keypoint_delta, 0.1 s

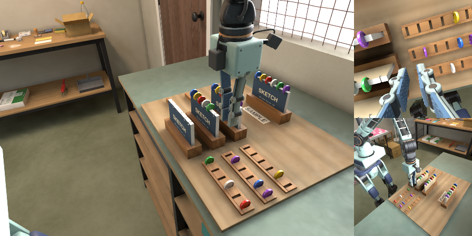R 105 311 454, 0 100 0, 40 0 -91, 17. Base. Camera 457, -4 56 83, 100 7 0

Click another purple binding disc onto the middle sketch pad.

R513540481500500500500500500 B500500500
